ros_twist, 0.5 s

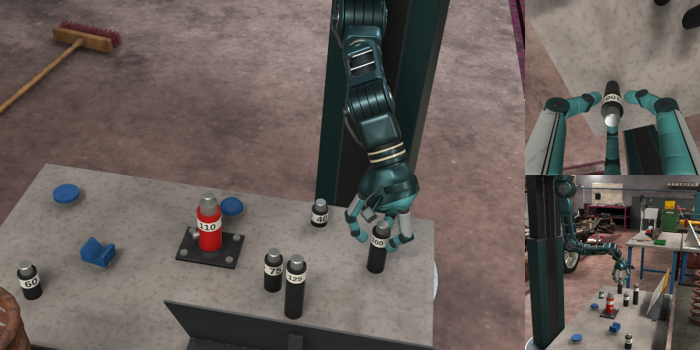R 383 186 85, 0 0 -100, -52 -85 0, 42, tips 0 -28 152, 26 15 153, -26 15 153. Base. Camera 1234 384 924, -68 -35 -64, -46 89 2

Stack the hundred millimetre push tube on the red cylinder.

twist: {linear: {x: 0.000, y: -0.001, z: -0.002}, angular: {x: 0.00, y: 0.00, z: 0.00}}
gripper: {position: 0.010}
thumb: {thumb_x: 0.000, thumb_y: 0.056, thumb_z: -0.031}
index: {index_x: -0.068, index_y: -0.040, index_z: -0.049}
middle: {middle_x: 0.069, middle_y: -0.039, middle_z: -0.049}
cmd_vel: {linear: {x: 0.000, y: 0.000}, angular: {z: 0.000}}
